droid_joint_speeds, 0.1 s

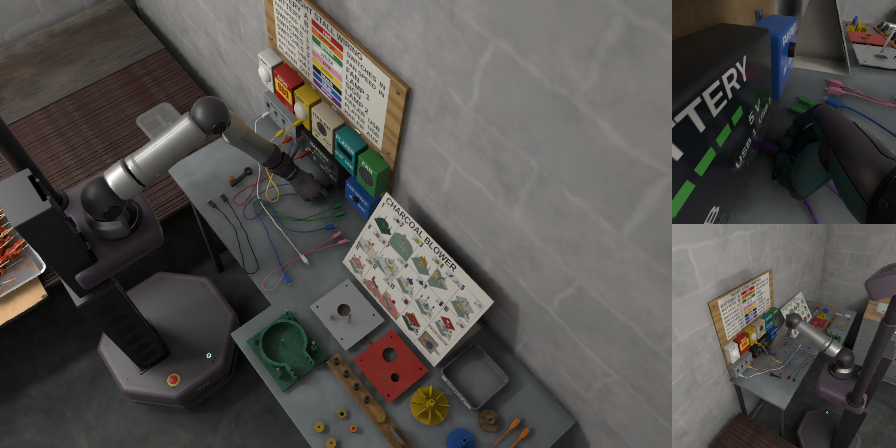R joints 5 70 4 83 79 -43 10, 671 -145 -3, 55 -7 -83, -6 -100 5, 0, tips 18 35 106, 20 53 109, 6 45 63, -10 42 56, -22 42 51. Torso joints 754. Base. Camera 27 -1000 1634, 32 39 -87, 79 -61 1

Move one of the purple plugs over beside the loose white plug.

[0.06, -0.17, 0.02, 0.20, 0.21, -0.13, 0.03, 1.00, 0.000, 0.000, 0.000, 0.000, 0.000, 0.000, 0.000, 0.000, 0.000, 0.000, 0.000, 0.000, 0.000, 0.000, 0.000, 0.000, 0.000, 0.000, 0.00]
